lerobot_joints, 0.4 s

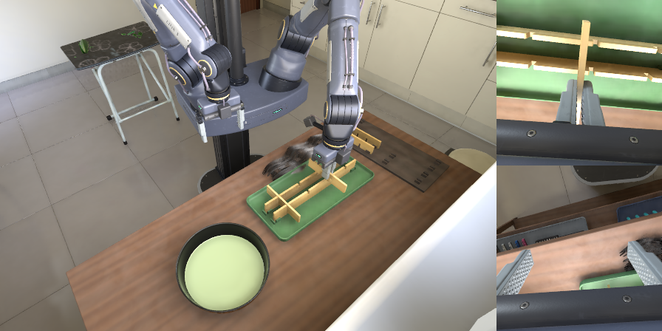R joints -17 4 -8 137 -27 47 30, 279 -200 163, 0 0 -100, 0 100 0, 110. L joints -26 56 -7 81 -16 52 42, 521 16 87, 0 0 -100, -17 99 0, 5. Torso joints 511. Base. Camera 946 -443 748, -62 30 -72, 47 88 -4
{"right_j1.pos": -17.3, "right_j2.pos": 3.6, "right_j3.pos": -7.7, "right_j4.pos": 136.7, "right_j5.pos": -27.1, "right_j6.pos": 46.5, "right_j7.pos": 29.5, "right_grip.pos": 100, "left_j1.pos": -26.4, "left_j2.pos": 56.0, "left_j3.pos": -7.4, "left_j4.pos": 80.7, "left_j5.pos": -16.0, "left_j6.pos": 52.1, "left_j7.pos": 42.4, "left_grip.pos": 5, "t1.pos": 511.3, "forward.pos": 0.0, "left.pos": 0.0, "turn_left.pos": 0.0}

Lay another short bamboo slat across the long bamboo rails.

{"right_j1.pos": -17.3, "right_j2.pos": 3.6, "right_j3.pos": -7.7, "right_j4.pos": 136.7, "right_j5.pos": -27.1, "right_j6.pos": 46.5, "right_j7.pos": 29.5, "right_grip.pos": 100, "left_j1.pos": -32.9, "left_j2.pos": 60.2, "left_j3.pos": -6.6, "left_j4.pos": 77.1, "left_j5.pos": -14.9, "left_j6.pos": 53.1, "left_j7.pos": 48.1, "left_grip.pos": 0, "t1.pos": 511.3, "forward.pos": 0.0, "left.pos": 0.0, "turn_left.pos": 0.0}
